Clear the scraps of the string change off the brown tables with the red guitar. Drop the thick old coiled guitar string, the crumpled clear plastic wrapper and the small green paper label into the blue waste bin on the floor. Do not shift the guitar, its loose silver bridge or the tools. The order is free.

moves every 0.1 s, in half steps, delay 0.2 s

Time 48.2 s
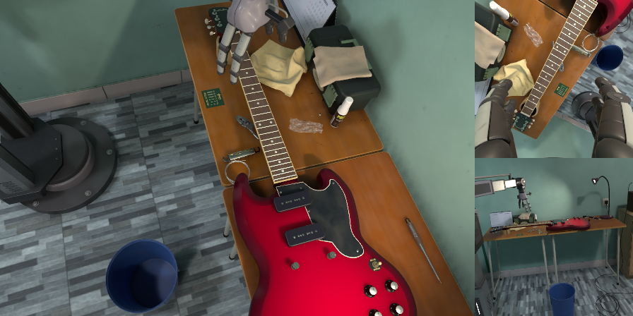C564 R519631374511599500431507428126t518426647i518574647m482574647r482426647e488570380

hold
R506500499498486498500t500506500i500494500m500494500r500506500
R516500498495462497500t500512500i500489500m500489500r500511500
R524498496489440494500i500489500m500489500r500511500
R530496496484424488500t500509499i500489499m500489499r500511499
R532492497479418483500t500506500i500489500m500489500r500511500
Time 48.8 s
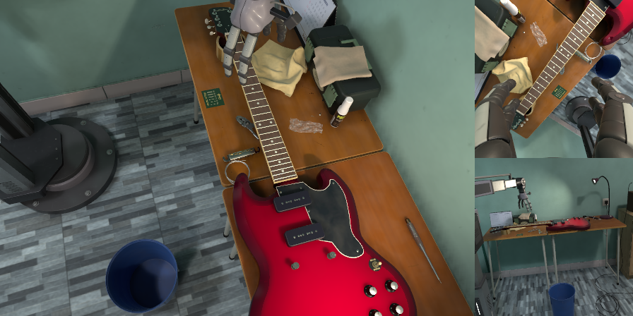C564 R522631374512599500447506416115t518435647i518566647m482566647r482434647e489570380

R534490497477416479500t500506500i500489500m500489500r500511500
R532486497473420480500t500506500i500488500m500488500r500512500
R532484495469422480500t500507500i500489500m500489500r500511500
R532482497465420483500t500507500i500489500m500489500r500511500
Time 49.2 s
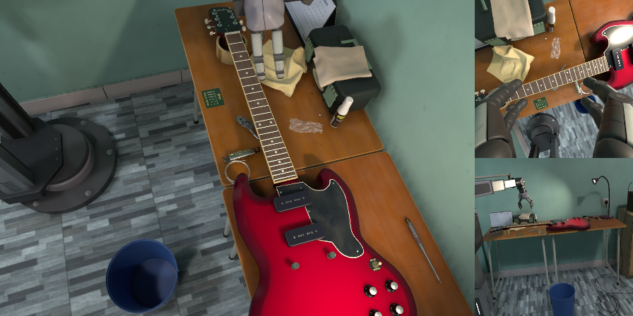C564 R529629373527596496505494400094t518443647i518553647m482553647r482447647e489570381

R532482497463420485500t500508500i500488500m500488500r500512500
R534486497460418492500t500508500i500488500m500488500r500512500
R536492495459418498500t500509500i500488500m500488500r500512500
R538498494460418504500t500509500i500488500m500488500r500512500
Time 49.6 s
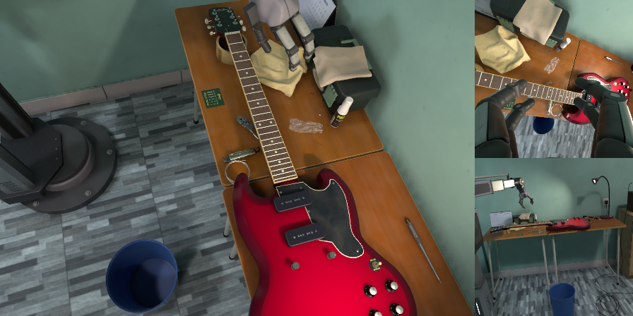C564 R537625372542591492558467425071t518452647i518540647m482540647r482460647e487569383

R538500494458416506500t500510500i500495500m500495500r500505500
R538500496458418506500t500512500i500494500m500494500r500506500
R538500496459418508500t500512500i500496500m500496500r500504500
R538500496457416508500t500501499i500496499m500496499r500504499
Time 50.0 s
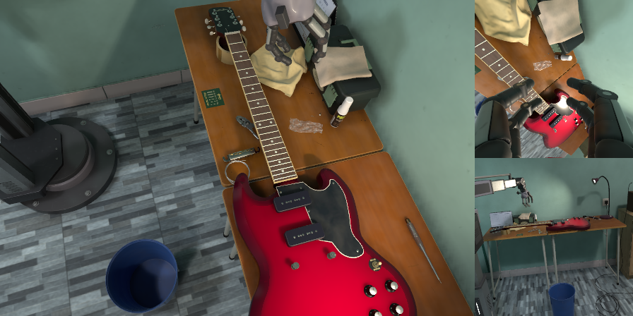C564 R545625371544589491588455485049t518463647i518528647m482528647r482472647e492570382

R538500494457416508500t500510498i500482495m500482495r500518495
R538500494459418508500t500503500i500499500m500499500r500501500
R538500494459418508500t500507499i500492498m500492498r500508498
R538500496457416508500t500500501i500508502m500508502r500492502
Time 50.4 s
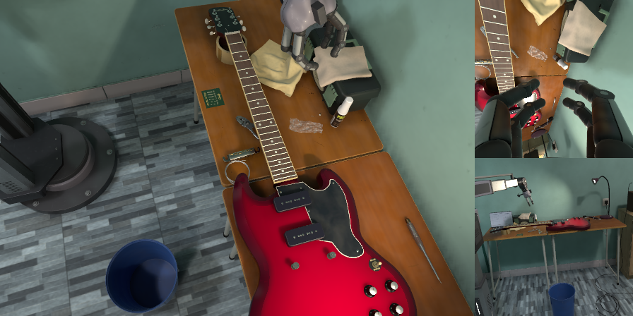C564 R553624370544589491578466552029t518473646i518518645m482518645r482482645e500570381

R538500496459418508500
R534500495463428508500
R528500496469438507500
R518500499481460505500
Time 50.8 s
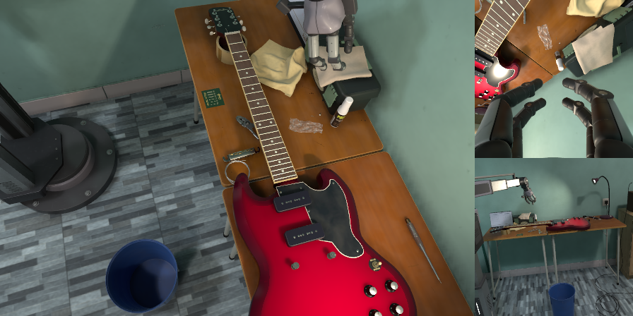C564 R560624369544589491539490592030t518475646i518521646m482521646r482479646e509570380

R508500499490482501500
hold
hold
hold
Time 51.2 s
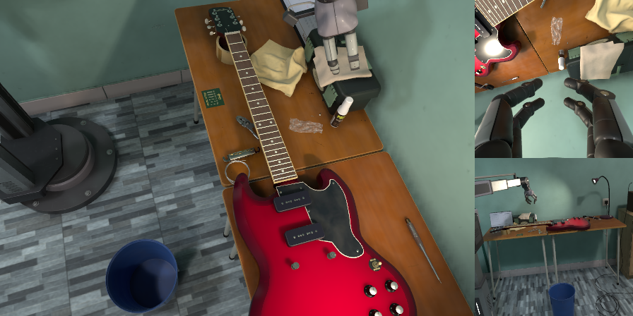C564 R565624368544589490508507599033t518475647i518524646m482524646r482476646e513570380

hold
R500506500e500506500
R500518500e500516500
R500530500e500528498
R500538500e500538498
R500546500e504542497
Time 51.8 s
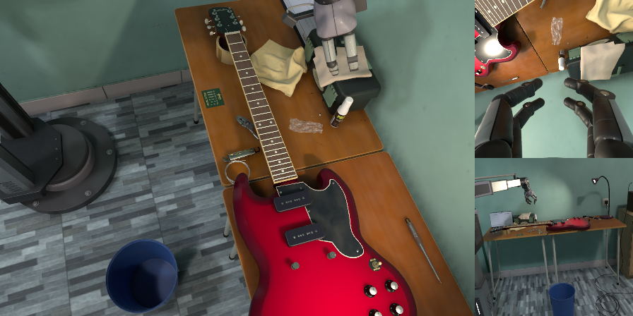C564 R565626368545589490509507599033t518475647i518524646m482524646r482476646e513571380

R500556500e508544497
R500560500e508544497
R500554500e504544499
R500554500499500496500e502542500
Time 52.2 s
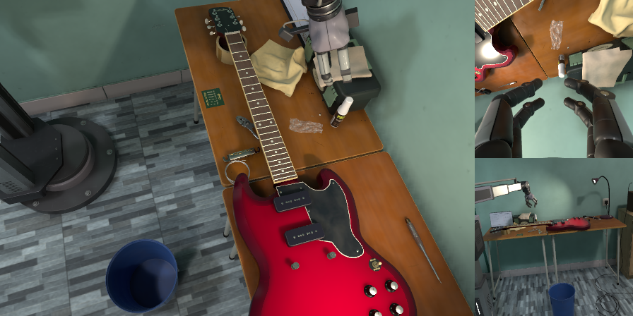C564 R564635368544590490509507599033t518475647i518524646m482524646r482476646e513580380

R500552500e502544500
R500552500e500544500
R500554500e502544500
R500554500e502544500
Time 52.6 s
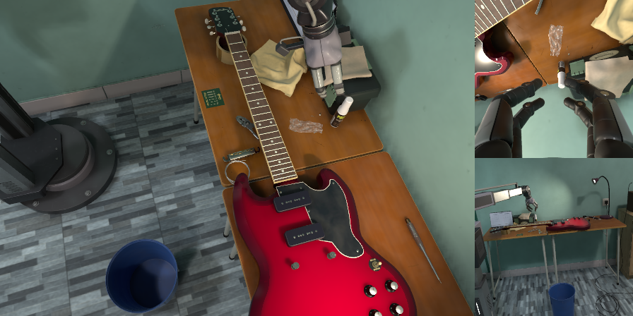C564 R565646368543590491509506599033t518475647i518524646m482524646r482476646e514590380

R500556500e502544500
R500554500e500544500
R500554500e500544500
R500554500e500544500
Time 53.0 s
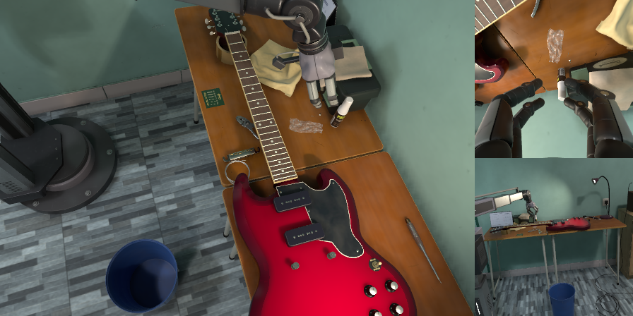C564 R564656368543590491509506599033t518475647i518524646m482524646r482476646e514600380

R500552500e500544500
R500554500e502544500
R500550500e500544500
R500542500e494542501
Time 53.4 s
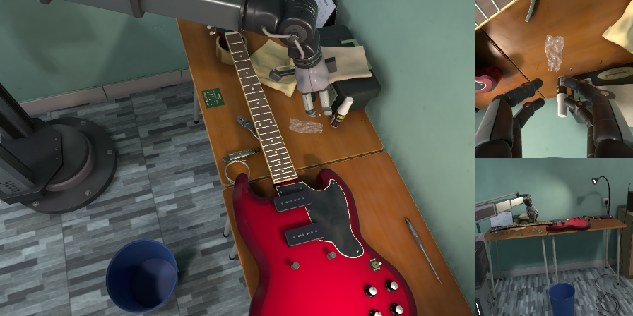C564 R565666368543590491509506599033t518475647i518524646m482524646r482476646e514610380

R500528500e494532501
R500514500e498516500
hold
hold
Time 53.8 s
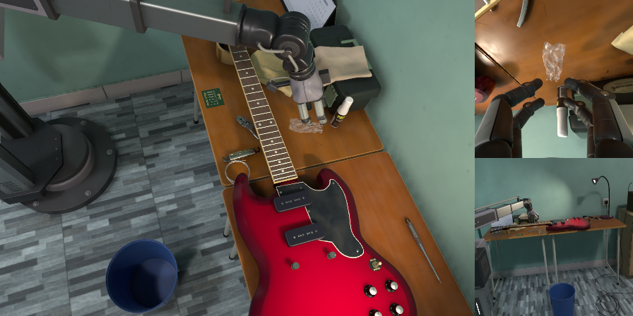C564 R565674368544589490509507599033t518475647i518524646m482524646r482476646e513619380

R500500500500500502500
R498508500503502510500
R498518498507504519500
R499524496508504529500
R497522496509506535500
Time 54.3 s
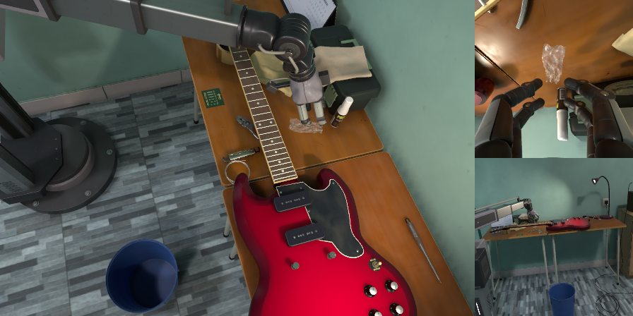C564 R564675369542590491509506599033t518475647i518524646m482524646r482476646e514620379

R497520496510506537500
R497514496510506537500
R497508496507506533500
R497504496506504525500
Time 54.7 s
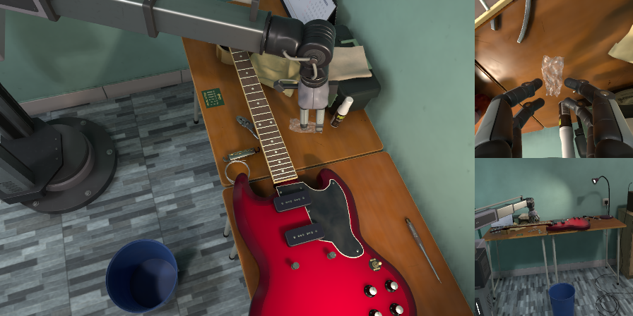C564 R563680368519598496512502599033t518475647i518524646m482524646r482476646e527620376

R498502498504502514500
hold
R500500500500500502500
hold
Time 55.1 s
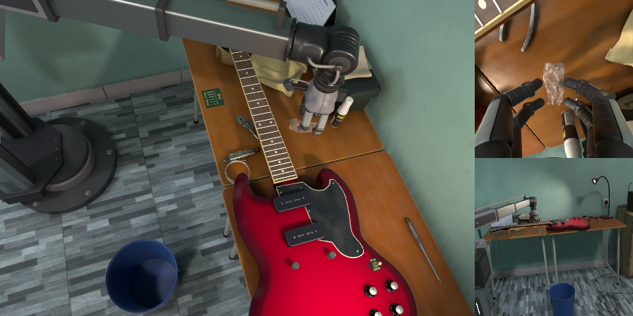C564 R562681367501600500515500599033t518475647i518524646m482524646r482476646e537620373

hold
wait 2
R500502500
hold
R500504500
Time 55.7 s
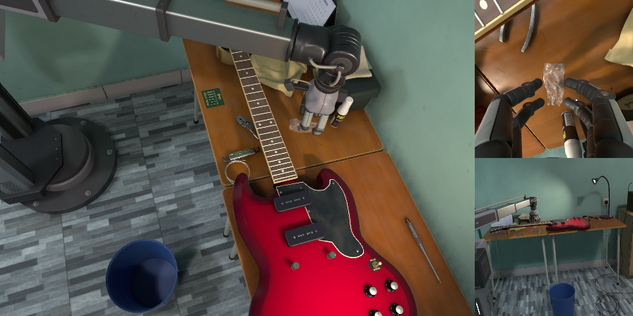C564 R562681367500600500515500599033t518475647i518524646m482524646r482476646e538620373

R500506500
R500508500
R500508500
R500508500
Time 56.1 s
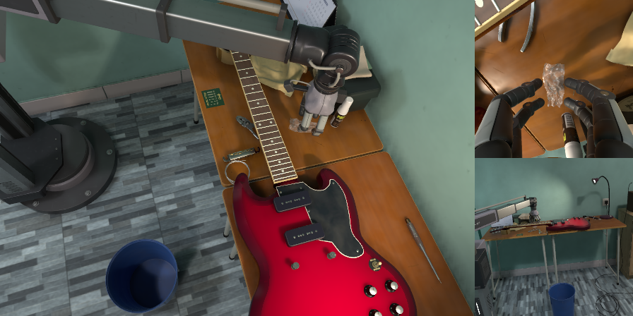C564 R562682367500600500515500599033t518475647i518524646m482524646r482476646e537621373

R500508500
R500510500
R500510500
R500510500
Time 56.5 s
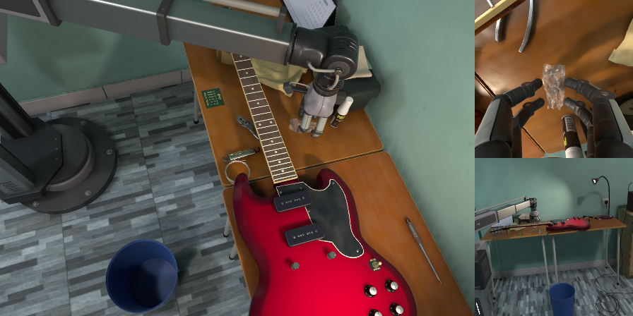C564 R562684367500600500515500599033t518475647i518524646m482524646r482476646e537622373

R500510500
R500510500
R500510500
R500508500
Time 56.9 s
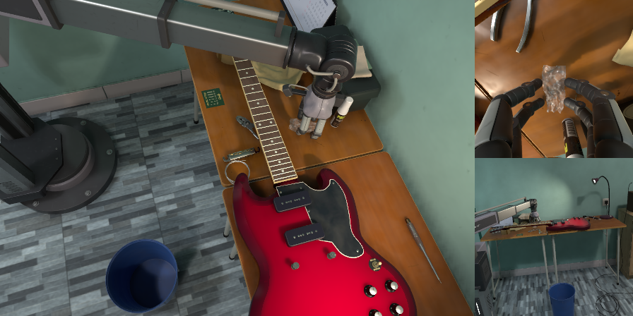C564 R562686367500600500515500599033t518475647i518524646m482524646r482476646e537625373

R500500500e500498500
Ri500500501
Rm500500501
hold
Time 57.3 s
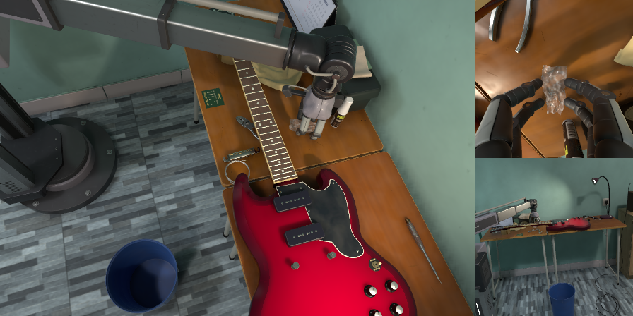C564 R562687367500600500515500599033t518475646i518524646m482524646r482476646e538626373

hold
Rt500504500i500497500m500497500r500503500
Rt500505500i500495500m500495500r500504500
Rt500505500
Rt500505500i500495500m500495500r500504500
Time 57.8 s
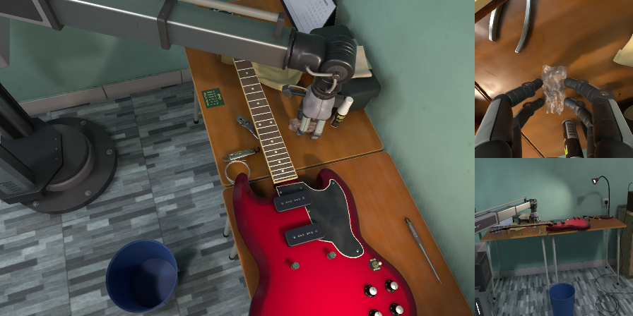C564 R562687367500600500515500599032t518476647i518524647m482524647r482476646e537625373

Rt500505500i500495500m500495500r500504500
Rt500505500i500495500m500495500r500504500
Rt500505500i500495500m500495500r500504500
Rt500505500i500495500m500495500r500504500
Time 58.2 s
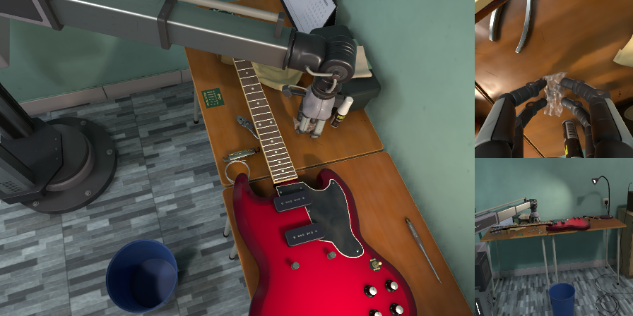C564 R562687367500600500515500599019t518483647i518518647m482518647r482481646e537625373

Rt500505500i500495500m500495500r500504500
Rt500505500i500495500m500495500r500504500
Rt500505500i500495500m500495500r500504500
Rt500505500i500495500m500495500r500504500
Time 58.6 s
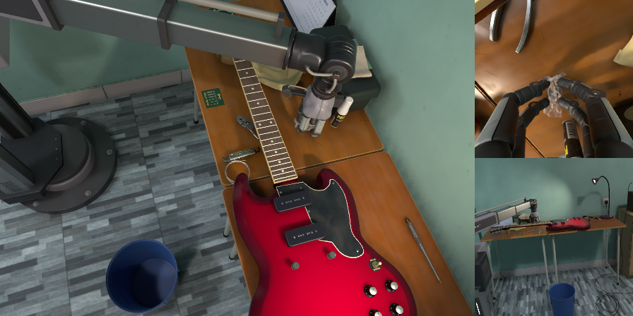C564 R562687367500600500515500599009t518488647i518513647m482513647r482485646e537625373

Rt500505500i500495500m500495500r500504500
Rt500505500i500495500m500495500r500504500
Rt500505500i500495500m500495500r500504500
Rt500506499i500494499m500495500r500505500
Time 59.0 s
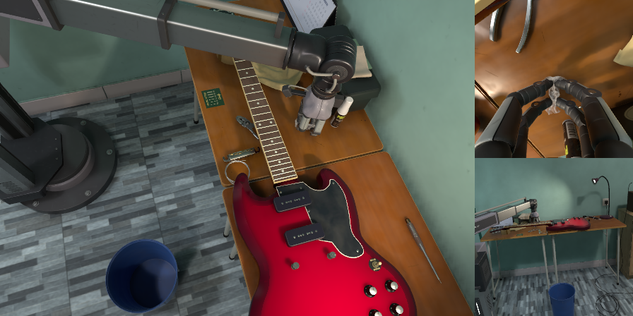C564 R562687367500600500515500599000t518492647i518508647m482508647r482490646e538625373

Rt500502499i500498499m500494500r500505500
Rr500506499
Rt500504498i500496498m500496498r500504498
Rt500508497i500490496m500491496r500509496
Rr500510496
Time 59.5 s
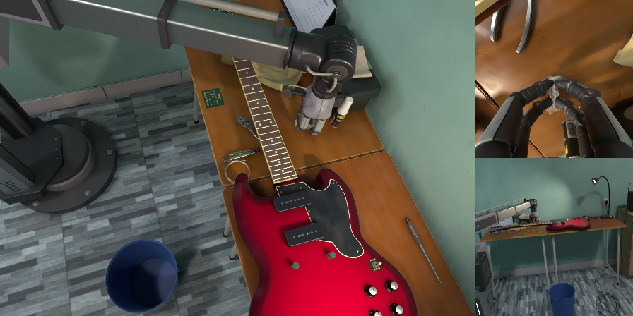C564 R562686367500600500515500599000t518493648i518509648m482506648r482490648e538625373

Rm500491496
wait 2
R502500500
R502490500e500488500
R502474500e500474500
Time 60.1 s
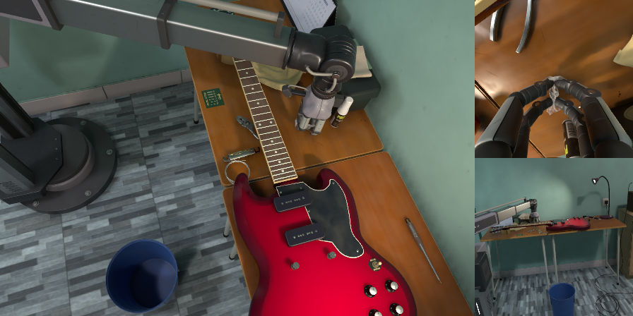C564 R562687367500600500515500599000t518493647i518509647m482506647r482491647e538625373

R500456500e500460500
R500446500e500454500
R500442500e500454500
R500442500e500456500
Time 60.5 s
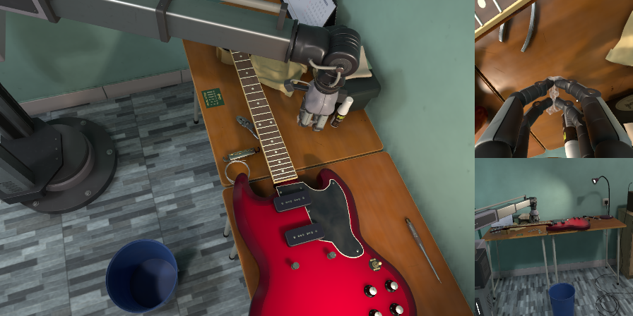C564 R562680367500600500515500599000t518493648i518509647m482506647r482491647e538620373

R500444500e500456500
R500442500e500456500
R500450500e500456500
R500464500e500464500
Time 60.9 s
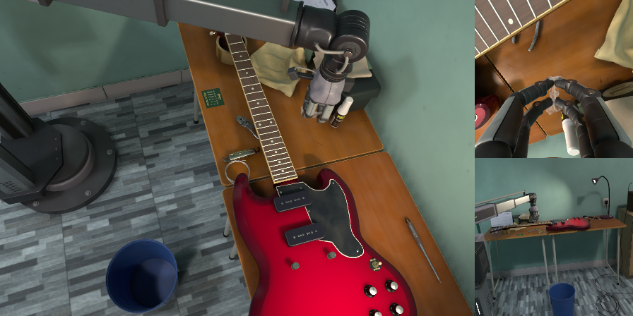C564 R562670367500600500515500599000t518493648i518509647m482506647r482491647e538610373

hold
R500498500
hold
hold
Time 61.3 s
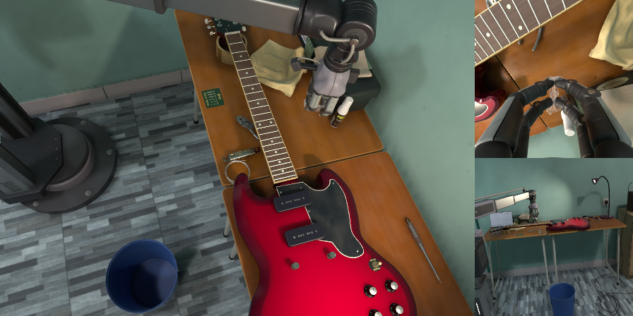C564 R562664367500600500515500599000t518493648i518509647m482506647r482491647e538603373

R471500482500504498500
R442500460499508494500
R415498442496510484500
R403496431493514477500
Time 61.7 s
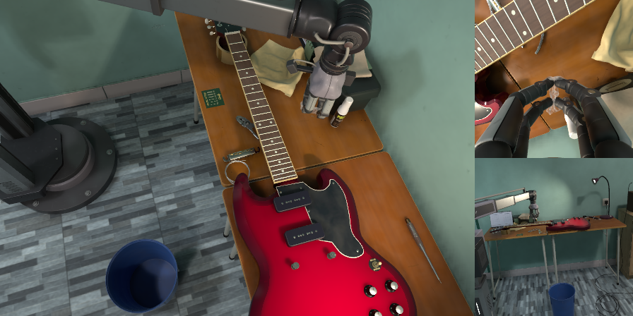C564 R558664364501600500517500598000t518493648i518509647m482506647r482491647e535603371

R392492427492516471500
R390488425489516467500
R397484430489516469500
R396482428488516471500
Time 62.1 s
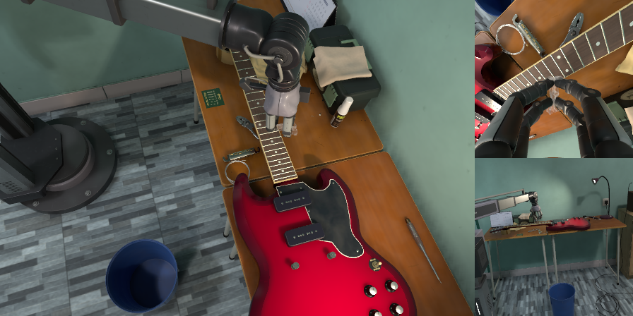C564 R537663349519598494528500596000t518493648i518509647m482506647r482491647e506603362

R398484428491516479500
R396488428494518485500
R398494428497518492500
R398498428498518498500
